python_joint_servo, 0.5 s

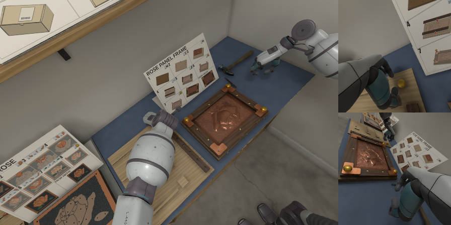R joints 33 32 -6 88 63 -86 -50, 681 -345 903, 0 0 -100, 53 85 0, 11, tips 24 36 133, 26 81 135, 8 54 93. L joints 69 46 -83 88 28 -63 82, 780 293 840, 5 2 -100, -92 -39 -5, 20, tips 24 -30 133, 25 -86 135, 9 -54 93. Torso joints 556. Base. Camera 341 328 1607, 52 -16 -84, -52 -84 -16
right.servo_j([0.580, 0.563, -0.098, 1.535, 1.105, -1.493, -0.881])
right.gripper.move(0.011)
right.move_thumb(0.024, 0.036, 0.133)
right.move_index(0.026, 0.081, 0.135)
right.move_middle(0.008, 0.054, 0.093)
left.servo_j([1.202, 0.798, -1.445, 1.529, 0.483, -1.094, 1.434])
left.gripper.move(0.020)
left.move_thumb(0.024, -0.030, 0.133)
left.move_index(0.025, -0.086, 0.135)
left.move_middle(0.009, -0.054, 0.093)
torso.move(0.556)
base.move(0.000, 0.000, 0.000)

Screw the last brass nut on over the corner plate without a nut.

right.servo_j([0.582, 0.564, -0.097, 1.536, 1.105, -1.494, -0.881])
right.move_thumb(0.024, 0.035, 0.133)
left.servo_j([1.201, 0.798, -1.447, 1.526, 0.476, -1.090, 1.436])
left.move_thumb(0.024, -0.029, 0.133)
left.move_index(0.025, -0.085, 0.135)
left.move_middle(0.009, -0.055, 0.092)
